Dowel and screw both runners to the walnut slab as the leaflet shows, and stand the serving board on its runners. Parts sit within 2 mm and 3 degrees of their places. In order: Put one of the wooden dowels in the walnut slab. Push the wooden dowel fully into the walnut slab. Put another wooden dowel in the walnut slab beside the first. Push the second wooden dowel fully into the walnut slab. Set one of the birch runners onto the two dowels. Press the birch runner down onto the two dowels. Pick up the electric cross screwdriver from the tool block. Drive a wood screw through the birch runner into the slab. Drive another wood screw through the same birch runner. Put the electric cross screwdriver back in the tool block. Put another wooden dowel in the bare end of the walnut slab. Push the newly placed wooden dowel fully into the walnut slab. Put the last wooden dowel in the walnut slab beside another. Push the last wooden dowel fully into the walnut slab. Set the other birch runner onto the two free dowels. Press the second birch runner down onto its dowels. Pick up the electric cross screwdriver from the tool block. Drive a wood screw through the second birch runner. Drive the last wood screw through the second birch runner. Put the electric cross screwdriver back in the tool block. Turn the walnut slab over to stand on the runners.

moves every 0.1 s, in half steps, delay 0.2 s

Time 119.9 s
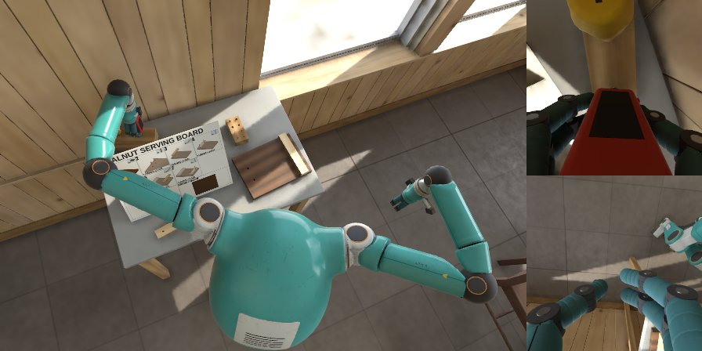C567 R644780345501600500414500449012t500484645i512514646m488514646e657724271 L403805422500600501508499600035t500526645i512474646m488474646e404740347

Lt500503500i500497500m500497500
Lt500503500i500496500m500496500
Lt500508500i500493500m500493500
Lt500506500
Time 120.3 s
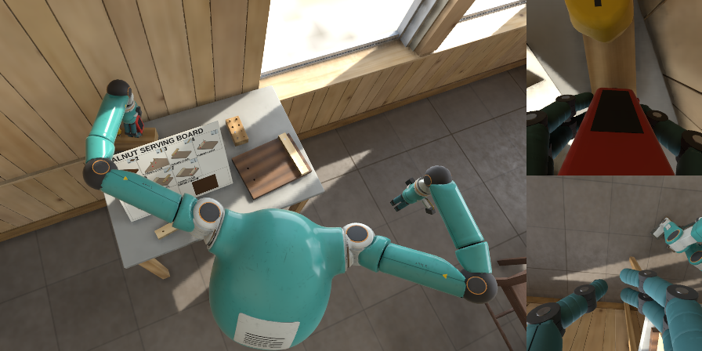C567 R644780345501600500414500449012t500484645i512514646m488514646e657724271 L403805422500600501508499600041t500530645i512471647m488471647e404741347

Lt500505500
hold
L502496499
L500478500
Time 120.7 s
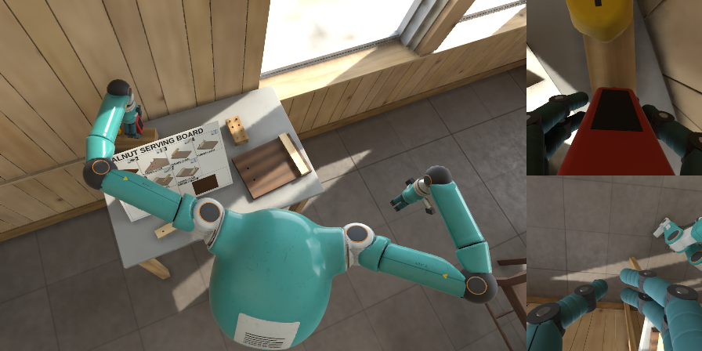C567 R644780345501600500414500449012t500484645i512514646m488514646e657724271 L403805422500600501508499600054t500536645i512465647m488465647e404740347

L500454500
L499428498
L499410498
L499404498
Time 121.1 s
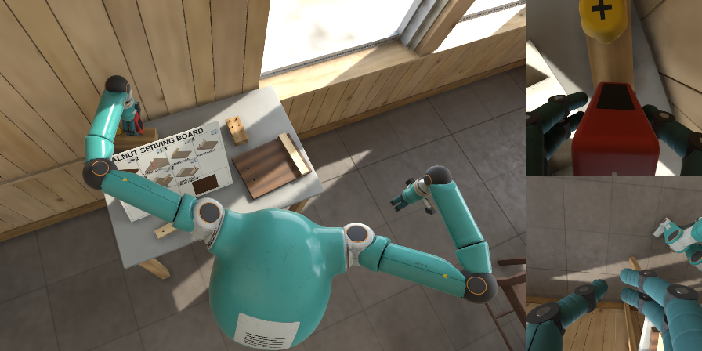C567 R644780345501600500414500449012t500484645i512514646m488514646e657724271 L403798422500600501508499600055t500537645i512465647m488464647e404740346

L500410500
L500428500
L500452500
L500476500
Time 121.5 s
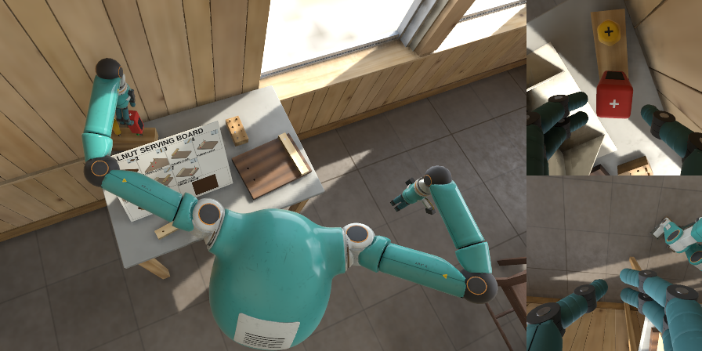C567 R644780345501600500414500449012t500484645i512514646m488514646e657724271 L403779421500600501508499600055t500537645i512465647m488464647e405738348

hold
hold
hold
L500488500
L500474500
